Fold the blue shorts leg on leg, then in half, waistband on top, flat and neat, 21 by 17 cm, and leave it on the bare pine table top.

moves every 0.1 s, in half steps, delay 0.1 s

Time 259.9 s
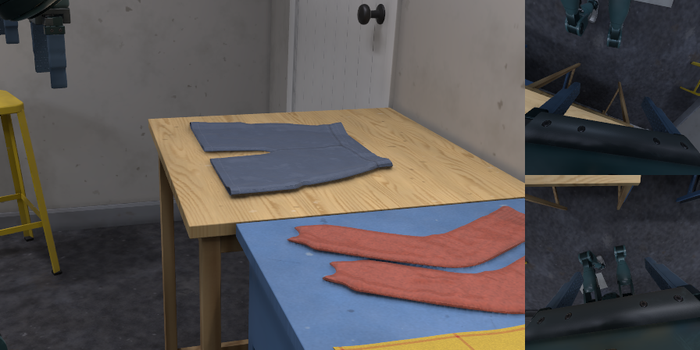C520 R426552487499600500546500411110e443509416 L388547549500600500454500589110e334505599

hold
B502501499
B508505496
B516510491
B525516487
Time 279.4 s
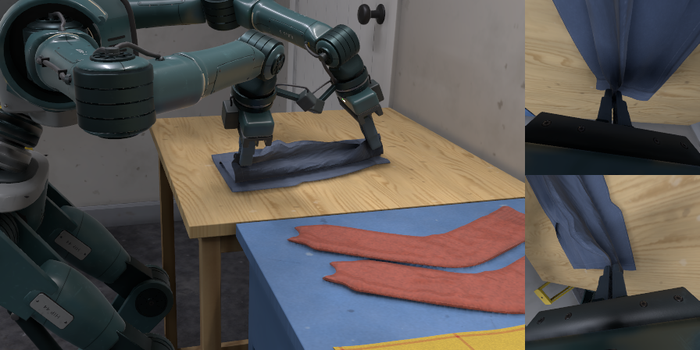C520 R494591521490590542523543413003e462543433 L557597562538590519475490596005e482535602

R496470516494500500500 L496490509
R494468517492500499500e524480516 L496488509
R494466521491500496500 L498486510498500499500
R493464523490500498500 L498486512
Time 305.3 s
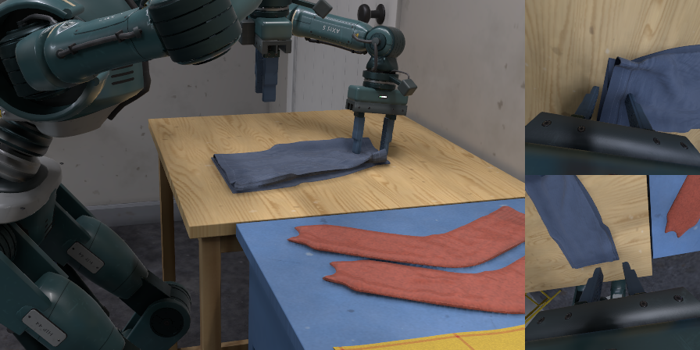C520 R503563514498600509525509404036e483523439 L556604568491599487404488476048e499540615

L498510499
hold
hold
L498508499
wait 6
L498508499499500502492
hold
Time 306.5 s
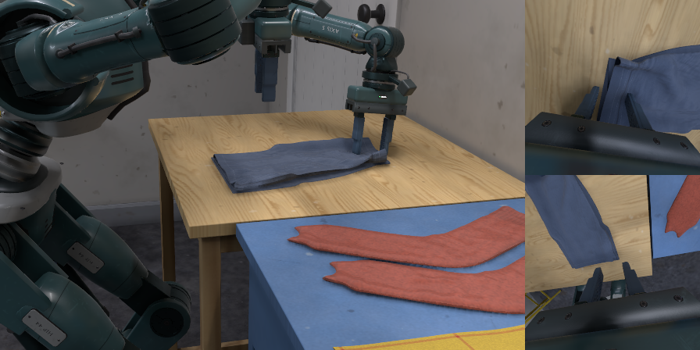C520 R503563514498600509525509404036e483523439 L556604568492599487404489475048e499540615

hold
L496508499499500502492
hold
L498508499499500502492
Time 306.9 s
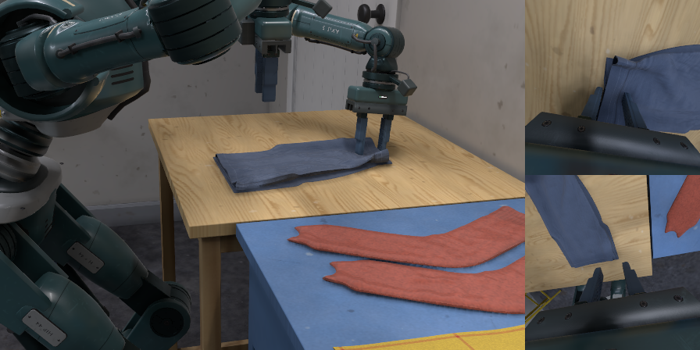C520 R503563514498600509525509404036e483523439 L556604568491599487404488475033e499540615

hold
L502510501500500500492
hold
L500510500500500500492
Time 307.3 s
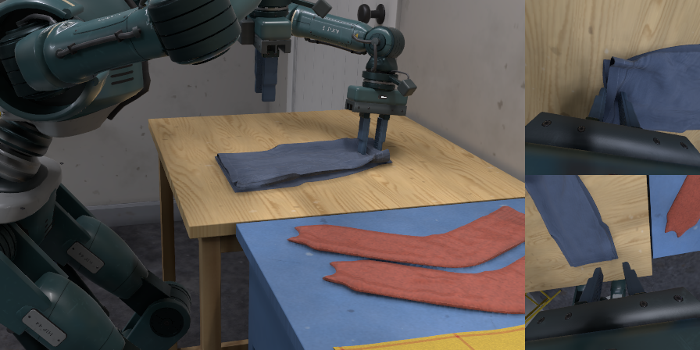C520 R503563514498600509525509404036e483523439 L556604568491599487404488475019e499540615

hold
L500510500500500500495
hold
hold
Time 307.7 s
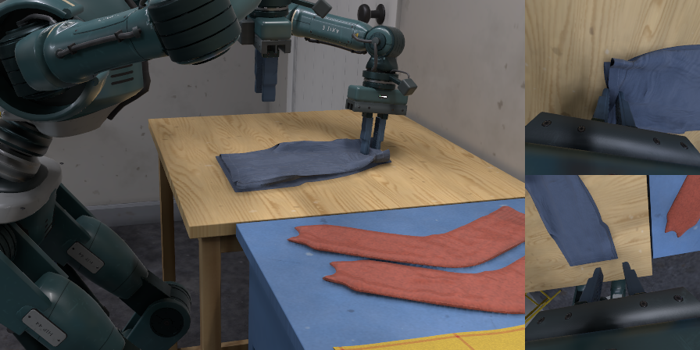C520 R503563514498600509525509404036e483523439 L556603568491599486404488475013e499540615

hold
L499508502500500500495
hold
hold
L500510500
hold
hold
L500508500
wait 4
L500510500
hold
hold
hold
R501500498 L500508500502502501500
R501500496 L499506502
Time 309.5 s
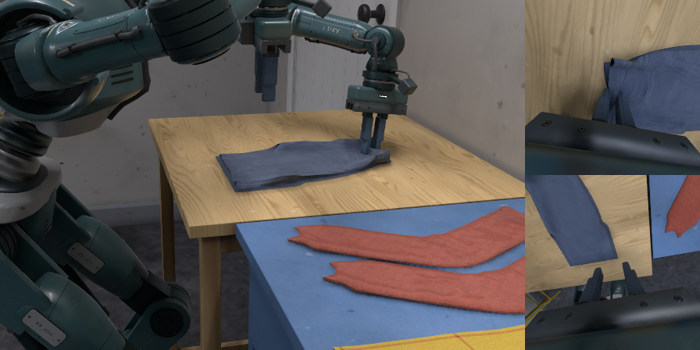C520 R503563514498600509525509404036e483523439 L556603568491599486404488475012e499540615

R500502494502500501500 L497502501
R499502491 L496498500
R499500487504500501500 L496492499
R498500484504500501500 L494486498502502501500
